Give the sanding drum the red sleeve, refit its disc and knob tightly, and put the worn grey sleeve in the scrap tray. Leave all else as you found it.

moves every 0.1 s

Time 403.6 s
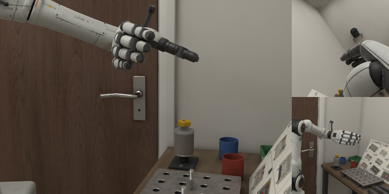C510 R512509453569519431436473428136t521485675i530648677m506649678r482650673l460647646e394483487

R499500499
hold
Ri501500500m501500500r500485502l500497502
Ri503500500m502500500r501441491l502469509
Rm503500500r502417458l509424494
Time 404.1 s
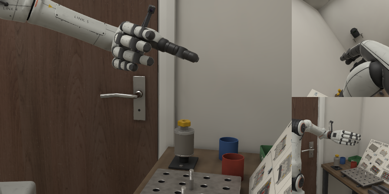C510 R512509453569519431436473428136t521485675i532648677m507649678r483603669l462623654e394483487

Ri502501500r503434425l510416453
Rr501474440l505452435
Rr501495474l502489452
Rr501500497l500500485
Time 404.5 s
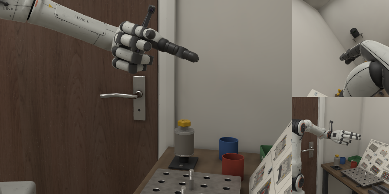C510 R512509453569519431436473428136t521484675i533648677m509649678r485557600l469555589e394483487

Ri501499500r501500494l501500494
R500501504501498501500t500506502i501494501m500494500
R502505511502494503500t500511501i500490500m500488500r500500496
R502508517503490506500t500511501i500494499m500488500
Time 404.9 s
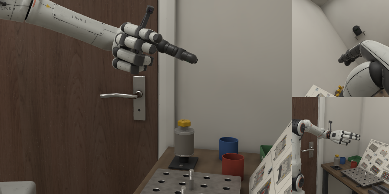C510 R513511457573523435441473424123t522493677i533636680m509640678r486557594l470555585e393483487

R503509519503486508500t500511500i500496498m500488500
R503508519503484510500t500511500i500493499m500488500
R502508518503484511500t500511500i500489500m500488500
R502507517502484511500t500511500i500489500m500488500
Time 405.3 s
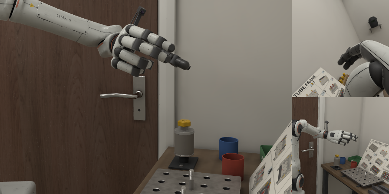C510 R515516466581536453463469412097t522507677i533626678m509624678r486557594l470555585e384482483

R503505517501483511500t500511500i500488500m500488500
R503505516501483511500t500510500i500489500m500488500
R503505515501483511500t500509500i500488500m500488500
R503505514500483511500t500509500i500488500m500488500
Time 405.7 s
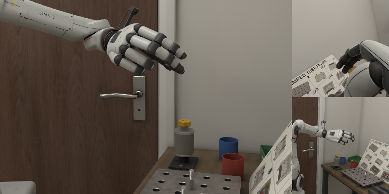C510 R517519474583549474491466407068t522520677i533611678m509608678r486557594l470555585e374483479

R503504513499483511500t500509500i500489500m500495500
R503504513499484510500t500510500i500495500m500496500
R504504513499484510500t500504499i500497499m500496499r500500499l500501499
R504504513499483511500t501517497i499490498m500489497r500500496l500501497
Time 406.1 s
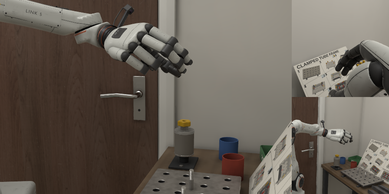C510 R519522481578562492519464408050t522530676i533602678m509601677r486557594l470556584e366485476

R504504513498483511500t499500500i500499500m501500500r500500499l501500500
R504504512498484510500t500510499i500496500m500498500r500500499l501500499
R504505512498484510500t499494501i501505501m500505502r500500502l500500502
R504504512497484510500m500503501l500500501
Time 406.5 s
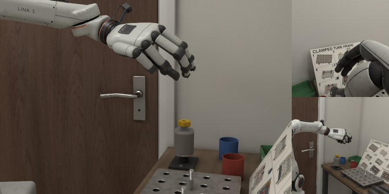C510 R520525488567574507545467417043t521535676i533600678m509600678r486557593l470556584e362486476

R504503512497483509500
R505503511497483509500
R505504510496484510500
R505504511496484510500
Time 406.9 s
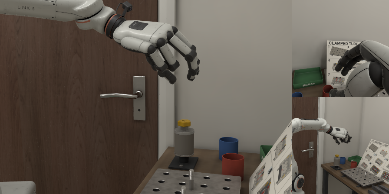C510 R522528494552584517568471433049t521531676i534602678m509602678r486557594l470555585e362485478

R505504511496484509500
R505504511496484509500
R505504511495484509500
R505505511494484509500
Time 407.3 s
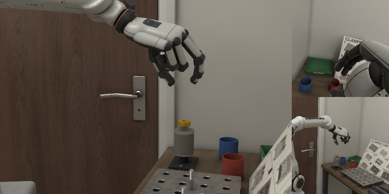C510 R523531499535591521586478453049t521531676i534602678m509602678r486557594l470555585e368484481

R505506510494485509500
R505506510494484508500
R505506510494484508500
R504506510494484508500
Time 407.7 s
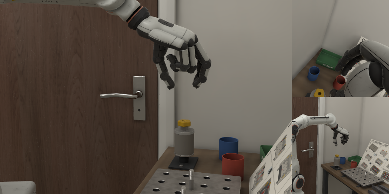C510 R525534504518597517596486477049t521531676i534602678m509602678r486557594l470555585e377483483

R504507510493484507500
R504508509492485507500
R503509509492485506500
R503511508492485505500
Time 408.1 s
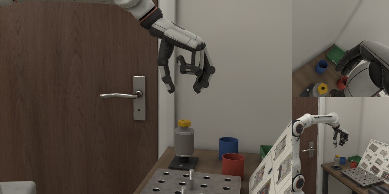C510 R526538508505600507600495501049t521531676i534602678m509602678r486557594l470555585e387482484

R502512507492485505500
R501514504494488503500
R500517502497494501500
R499513500499498500500
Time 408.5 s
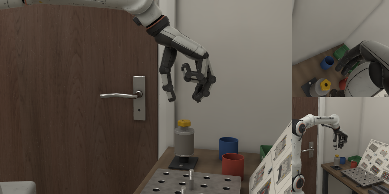C510 R526545509500600499599500516049t521531676i534602678m509602678r486557594l470555585e392483485

R499505499
R499500499501500500500
hold
hold
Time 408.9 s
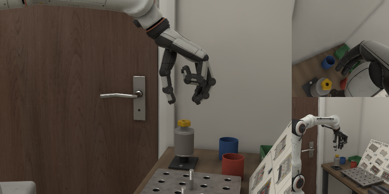C510 R526546509500600500599500516049t521531676i534602678m509602678r486557594l470555585e392483485

R499506500500501500500
R499516502500503500500
R500525503500504500500
R500530503500505499500
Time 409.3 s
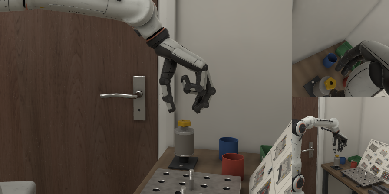C510 R526554510500600500599500512049t521531676i534602678m509602678r486557594l470555585e393483485

R499528502500504499500
R498523500
R499514499
R499506499
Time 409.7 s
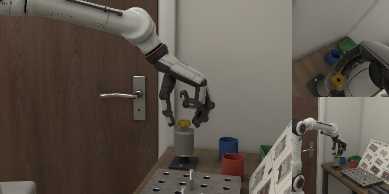C510 R526563510500600500600500509049t521531676i534602678m509602678r486557594l470555585e393483485

hold
hold
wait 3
R499498499
hold
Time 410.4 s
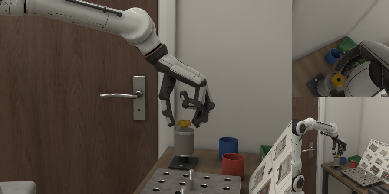C510 R526562510500600500600500509049t521531676i534602678m509602678r486557594l470555585e393483485

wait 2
Rt501503500i500497500m500496500
Rt501509500i500491500m500491500
Rt500512500i500488500m500488500
Rt500510500i500488500m500488500
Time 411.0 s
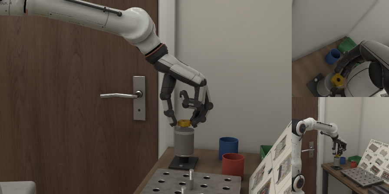C510 R526562510500600500600500509033t522539676i534593678m509593678r486557594l470555585e393483485

Rt500509500i500496500m500494500
Rt501508497i499495498m500496497r500500499l500500499
Rt503525491i497487495m499488493r500500496l500501497
Rt505540483i496479492m499480490l501501496
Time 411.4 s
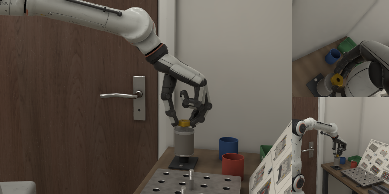C510 R526562510500600500600500509028t521542676i534591678m509590678r486557592l469556583e393483485

Rt505542483i497477492m499479491r500500496l501501496
Rt505543483i497476492m499478491r500500496l501501497
Rr500500496l501501497
Rr500501496l501501497
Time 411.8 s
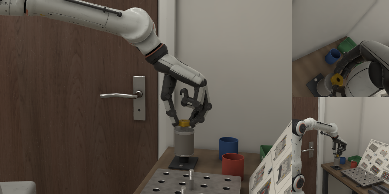C510 R526562510500600500600500509026t521543676i534591678m509589678r486557587l470557578e393483485

Rt505543482r500501496l500501497
hold
Rr499501496l500501497
hold
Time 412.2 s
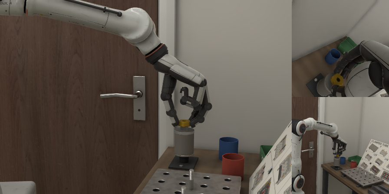C510 R526562510500600500600500509026t521543676i534591678m509590678r486558582l469559575e393483485

R499499500500498500500
R499499500500488501500r500502498l500501499
R499499500500479501500
R499499500501476500500
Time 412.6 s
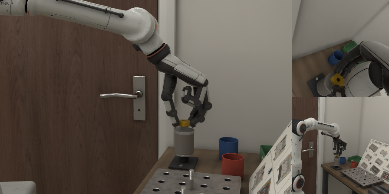C510 R526562510500600499597501525026t521543676i534591678m509590678r486560580l469560573e395483485

R498499500501475500500
R499499500501473500500
R499499500501472500500
R499499500501474500500
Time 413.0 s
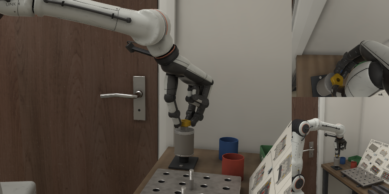C510 R526562510501600499579500561026t521543676i534591678m509590678r486560579l469560573e401484484

R499498500501485500500
hold
hold
Rt505540484i497478492m498480491r500501500
R498499500t502520494i498489497m499490496
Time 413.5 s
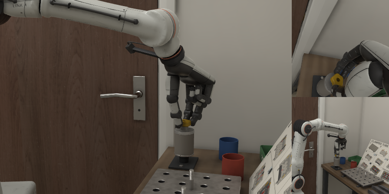C510 R526562510500600500570500571026t521543676i534591678m508589678r486561580l469560573e404484484

Rt500499500i499500500m501500500r500499500
Ri500501500m501501500r500499500
R498499500500500501500t500499500i500502500m501501500
Rt500499500i500502500m500502500
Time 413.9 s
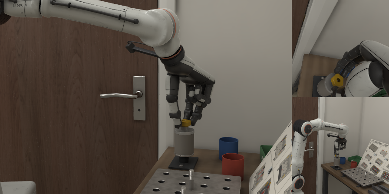C510 R526562510500600500570500571032t521540676i534593678m509592678r486560580l469560573e405484484

R499500499t501498500i500503500m500502500
Rt501492500i500508500m500509499r500499502l500500503
Rt501491500i500508500m500511499r500498509l501497507
Rt500494500m500507500r500499507l502495506
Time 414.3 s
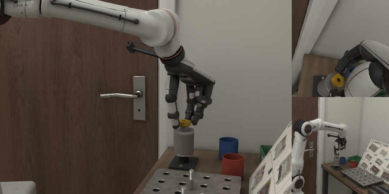C510 R526562510500600500570500571049t521532676i534602678m509602678r486558586l469558578e405484484

Rr500499504l501497506
Rr500500503l500500502
Rl500500503
Rr500500503
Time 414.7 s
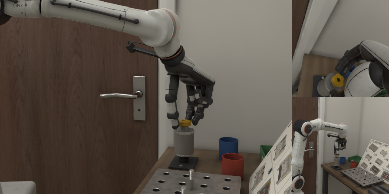C510 R526562510500600500570500571051t521531676i534602678m509603678r486558590l469556582e405484484

Rr499500503l500500502
Rr499500503l501500502
hold
R499500499
hold
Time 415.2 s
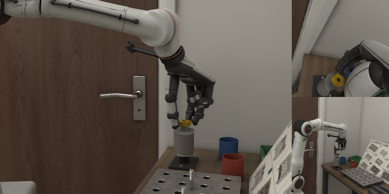C510 R526563510500600500570500571051t521531676i534602678m509603678r486558593l470556585e405484484

R504500504500501500500
R511499511500503500500
R515499509500504500500
R514499500500504499500
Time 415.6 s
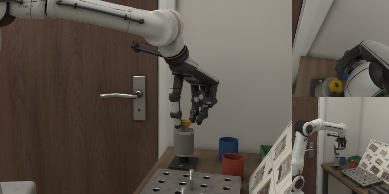C510 R530563513499600500573501568058t521524677i534602678m509603678r486558593l470556585e408485484

R514499497500504499500t500508500
R514499499500504499500t500511500
R512499505500504499500t501513499
R508499510501504499500t503514499
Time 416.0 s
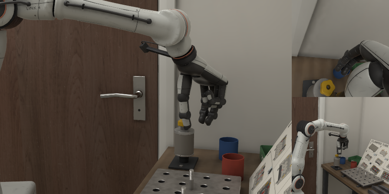C510 R536563512500600499577501564056t517525677i534602678m509603678r486558593l470556585e412486484

R502499513501504499500t506513499
R496499515500504500500t509512499
R491499515500505500500t511507499
R486500514501505500500t514500500
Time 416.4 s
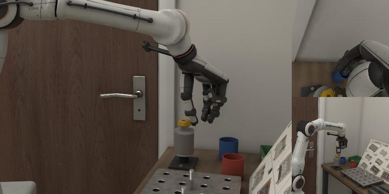C510 R537562517500600499580500560036t515545674i534602678m509603678r486558593l470556585e411486486

R483500508501505500500t513491502
R484501500500505500500t508485503
R487501493500504500500t502484503
R491501489500504500500t497485503
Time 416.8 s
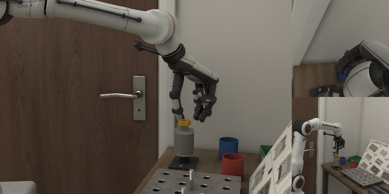C510 R531562519500600500584500555043t531538675i534602678m509603678r486558593l470556585e405485486

R495500485500504500500t494487502
R500499482500504500500t492491501
R505499482500504500500t490495500
R510499484500503500500t489500499
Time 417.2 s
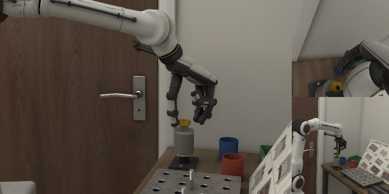C510 R531562513500600500587500549060t527521678i534602678m509603678r486558593l470556585e403484485

R513499488499503500500t490505499
R514499494499504500500t493509499
R512499501500504499500t497511499
R509499506500504499500t501510499
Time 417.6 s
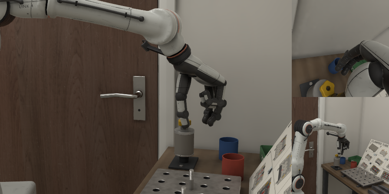C510 R536562510499600500590500544058t514524677i534602678m509603678r486558593l470556585e407485485

R505499510500504499500t504511499
R501499514500504500500t507510500
R495499516500504500500t511508500
R490499516501505500500t515505501
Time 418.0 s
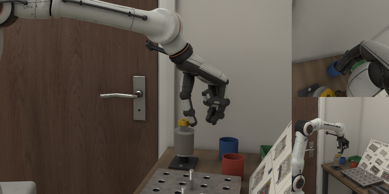C510 R538562514500600499592500540043t509538674i534602678m509603678r486558593l470556585e408485486

R485500512501506500500t518498502
R483501506500505500500t516488503
R484503498500505500500t509483503
R487502491500504500500t502482503
